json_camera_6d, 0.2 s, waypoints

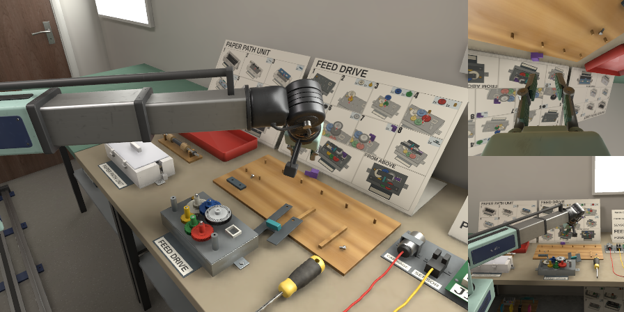R 170 -10 807, 19 36 91, -93 -23 29, 34. Base. Camera 512, -4 -87 -50
{"arm": {"position": [0.170, -0.010, 0.807], "rotation": [-0.311, 0.904, -0.294, -0.931, -0.227, 0.287], "gripper": 0.034}, "base": [0.000, 0.000, 0.000]}

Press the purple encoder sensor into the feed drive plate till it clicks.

{"arm": {"position": [0.192, -0.002, 0.830], "rotation": [-0.354, 0.898, -0.260, -0.916, -0.277, 0.291], "gripper": 0.034}, "base": [0.000, 0.000, 0.000]}
